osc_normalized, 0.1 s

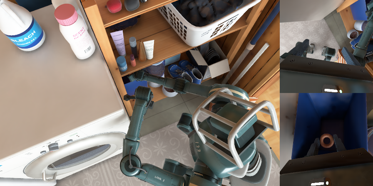R 674 -382 322, 52 -29 -80, -52 -85 -3, 46. L 413 -56 697, 0 0 -100, 0 -100 0, 110. Camera 228 261 1778, 21 -33 -92, -92 -38 -7

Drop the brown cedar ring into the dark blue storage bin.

[0.000, 0.000, 0.000, 0.000, 0.000, 0.000, -0.24, 0.000, 0.000, 0.000, 0.000, 0.000, 0.000, -1.00]
